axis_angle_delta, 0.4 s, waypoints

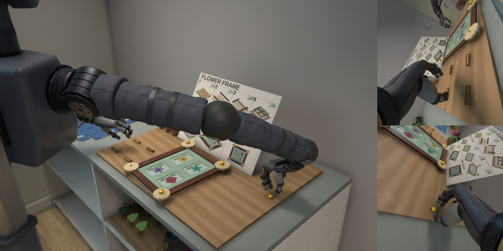R 363 -651 51, 1 0 -100, 67 74 0, 26, tips 15 26 125, 24 67 125, 6 67 125, -10 40 66, -21 39 59. L 499 1 76, 45 -36 -82, 4 92 -38, 48, tips 15 -15 124, 23 -78 125, 6 -79 125, -10 -40 66, -21 -39 60. Base. Camera -574 -769 748, 82 36 -44, 38 -93 -5

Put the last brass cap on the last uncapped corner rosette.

right position: 0.3 0.4 -2.5; rotation: -0.54 0.84 0.06 0.6; gripper: 2.6; thumb: 0.0 0.0 0.0; index: 0.0 0.0 0.0; middle: 0.0 0.0 0.0; ring: 0.0 0.0 0.0; little: 0.0 0.0 0.0
left position: 0.0 0.0 0.0; gripper: 4.9; thumb: 0.1 0.1 0.0; index: 0.0 -0.1 0.0; middle: 0.0 0.0 0.0; ring: 0.0 0.0 0.0; little: 0.0 0.0 0.0
base: 0.0 0.0 0.0
